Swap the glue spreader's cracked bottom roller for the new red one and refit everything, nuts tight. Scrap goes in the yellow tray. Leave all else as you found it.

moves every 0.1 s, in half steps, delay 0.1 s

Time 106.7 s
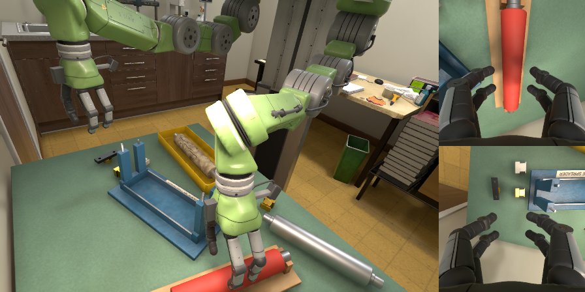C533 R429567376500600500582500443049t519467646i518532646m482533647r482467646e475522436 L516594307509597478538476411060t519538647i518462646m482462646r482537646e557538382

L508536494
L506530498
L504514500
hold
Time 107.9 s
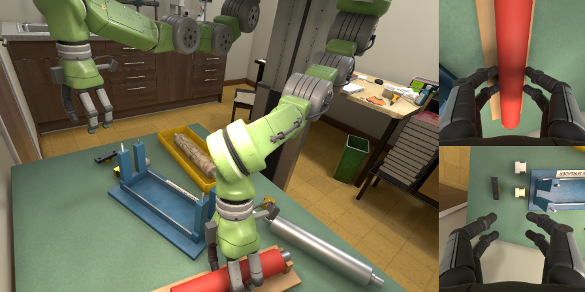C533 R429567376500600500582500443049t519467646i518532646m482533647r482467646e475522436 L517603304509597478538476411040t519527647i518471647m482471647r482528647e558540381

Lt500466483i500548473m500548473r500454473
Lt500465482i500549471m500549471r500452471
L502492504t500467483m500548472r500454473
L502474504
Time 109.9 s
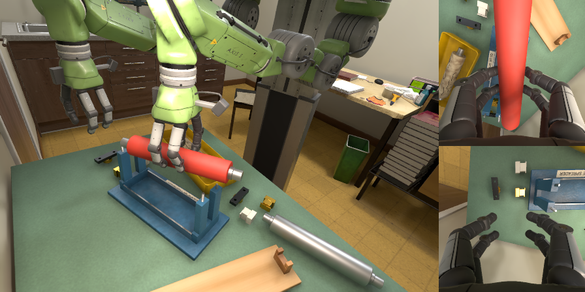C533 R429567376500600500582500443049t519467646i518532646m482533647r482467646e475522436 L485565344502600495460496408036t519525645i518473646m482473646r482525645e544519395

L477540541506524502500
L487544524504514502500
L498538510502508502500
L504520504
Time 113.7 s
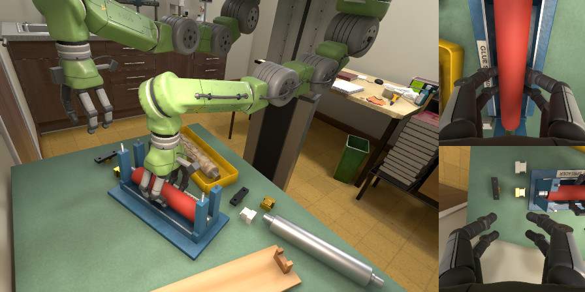C533 R429567376500600500582500443049t519467646i518532646m482533647r482467646e475522436 L479601353500600500442500419036t519525645i518473646m482473646r482525645e542539399

R504496504500502500500t500504500i500496500m500495500r500505500 Lt500491497i500515496m500515496r500486496
Rt499500500i500499500m500499500r500501500 Lt500501500i500500501m500500501r500500501
R504498504500500500500t500509498i500487497m500487497r500513497 L506498502i500499500m500499500r500501500
Rt500502500i500498500m500498500r500501500 Lt500501500i500499500m500499500r500501500
R506500504500498500500t500506499i500491498m500490498r500510498 L504496502t500501499i500499499m500499499r500501499
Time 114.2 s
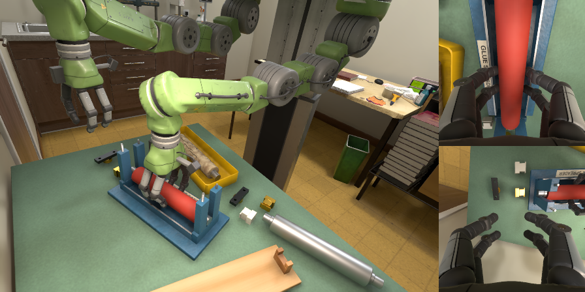C533 R429567376500600500582500442041t518471646i518528646m482528646r482472646e475522436 L479600353500600500442500419041t519528646i518471647m482471647r482528646e542539399

R508508506500486500500t500498501i500504501m500504501r500496501 L504482502t500504500i500496500m500496500r500504500
R508520508500468500500t500498501i500504501r500496501 L504462502t500506501i500495500m500495500r500506500
R510538514498446500500 L504434502500498500500
R514552518498428500500 L506416504500496500500t500502501i500498500m500498500r500503501
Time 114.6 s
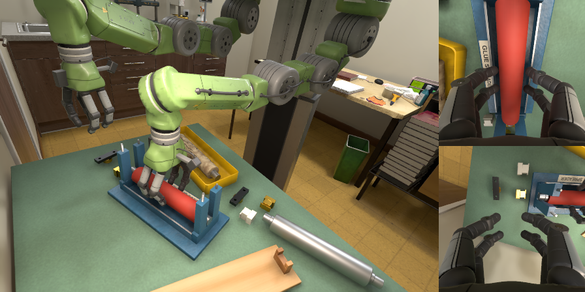C533 R430570376500600500588500452037t518473646i518526646m482525646r482475646e475524437 L479597353500600500442500419048t519532646i518468646m482468646r482531646e542538399

R515562522498414500500 L506412504500494500500
R517566522496404498500 L512422504500490500500
R517570522496402498500 L526436505500480500500
R515570520496402500500 L544452509500472500500
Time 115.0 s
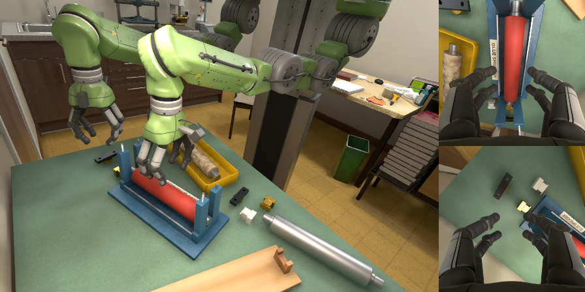C533 R432582380502600499599498510040t518472647i518528646m482528646r482472646e478534442 L480580353500600499446499416052t519534647i518466646m482466646r482534647e542530399

R516564518496410502500 L564472512500462500500
R514554516496420502500 L580490516500454500500
R512540514498440500500 L598508519500444500500
R508526510498460500500 L611518521500436500500
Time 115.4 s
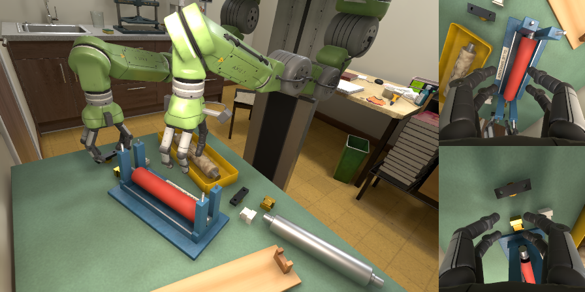C533 R435596384503600498572500569040t518472647i518528646m482528646r482472646e481542446 L491573355499600499470498405052t519534647i518466646m482466646r482534647e551533402

R506512506498480500500 L615534521502432500500
L615548521502430500500
L611558521502432500500
L609562521502434500500
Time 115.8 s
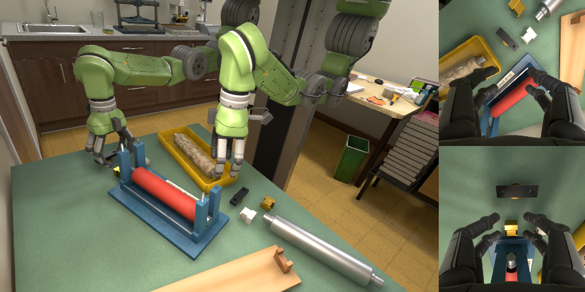C533 R436600385504600497558500582040t518472647i518528646m482528646r482472646e481544447 L515579359498600498517498402052t519534647i518466646m482466646r482534647e568546410

L607564521502434500500
L607564521502436500500
L595558521502442500500
L582548516500450500500
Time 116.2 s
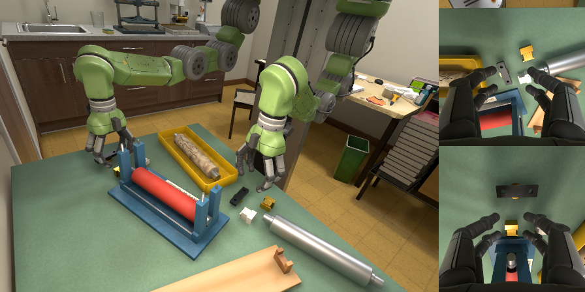C533 R436600385504600497558500582040t518472647i518528646m482528646r482472646e481544447 L534590362497600497556499417052t519534647i518466646m482466646r482534647e584560419

L562536512500464500500
L540524509502476500500
L520512505502488498500
L508504502500496498500
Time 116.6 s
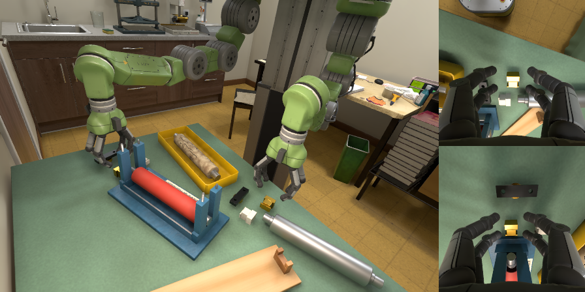C533 R436600385504600497558500581040t518472647i518528646m482528646r482472646e481544447 L550600365496600496581501441052t519534647i518466646m482466646r482534647e592569426

hold
hold
hold
hold
L500500502
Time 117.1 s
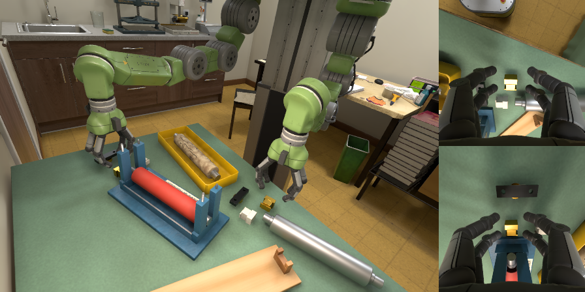C533 R436600385504600497558500581040t518472647i518528646m482528646r482472646e481544447 L551600365497600496582500442052t519534647i518466646m482466646r482534647e592569426

R500498500 L498500502
hold
hold
Le506458508
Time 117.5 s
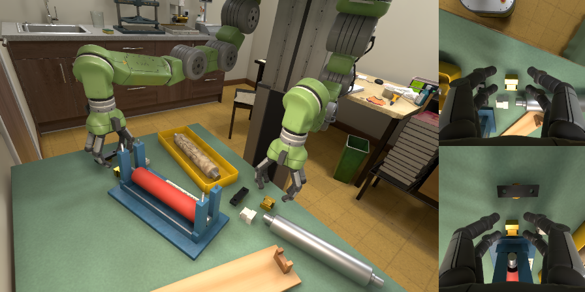C533 R435600385504600497558500581040t518472647i518528646m482528646r482472646e481544447 L550601365498600496582500442052t519534647i518466646m482466646r482534647e592569426

Le506458508
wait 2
R502516502 L500516500500502500500
R502532500 L500534500500504500500e500516500
R502538500 L500540500e504514506
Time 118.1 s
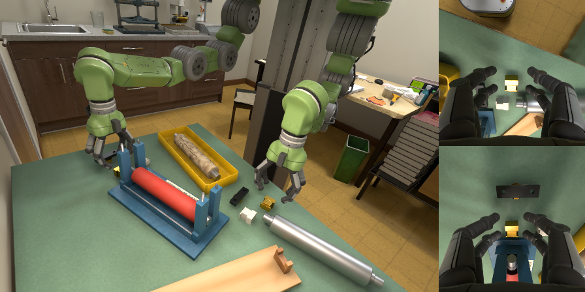C533 R436603385504600497558500581040t518472647i518528646m482528646r482472646e481545447 L550603365498600496581500441052t519534647i518466646m482466646r482534647e592570426

R502532500e500508498 L500534500e504512506
R504520504e502506500 L502520502e500506502
Re500504498
hold
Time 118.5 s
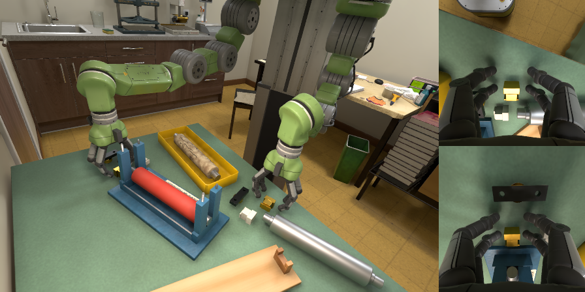C533 R436609384504600497558500581040t518472647i518528646m482528646r482472646e481547447 L550609365498600497580500441052t519534647i518466646m482466646r482534647e593572427

hold
R500498500 Lm500509500r500492500
Lm500513501r500488501
Lm500521494r500479494
